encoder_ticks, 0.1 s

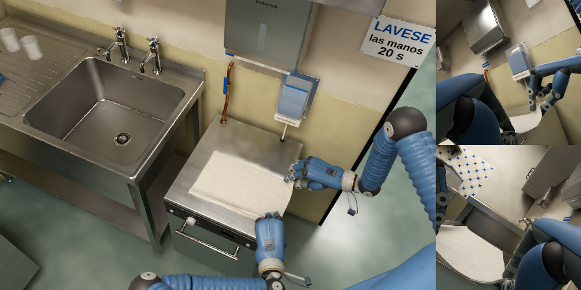R joints 110 5 -11 111 -54 84 4, 656 -176 26, 45 44 -78, 55 55 63, 0, tips 26 60 198, 30 90 201, 11 70 120, -18 65 107. L joints 59 33 64 130 -40 85 -64, 510 -26 25, 59 -40 -70, -74 9 -67, 0, tips 28 -61 196, 31 -87 198, 11 -72 101, -19 -69 90. Torso joints 173. Camera 28 428 1335, 56 -23 -80, -35 -94 2
3297,2101,1927,3313,1436,3001,2089,0,26,60,198,30,90,201,11,70,120,-18,65,107,2724,2422,2773,3522,1588,3011,1317,0,28,-61,196,31,-87,198,11,-72,101,-19,-69,90,173

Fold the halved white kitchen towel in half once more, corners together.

3296,2102,1926,3314,1435,3002,2088,0,26,66,198,31,84,201,11,70,120,-18,65,107,2723,2422,2772,3522,1585,3012,1317,0,28,-64,195,31,-84,197,11,-72,101,-19,-68,90,173
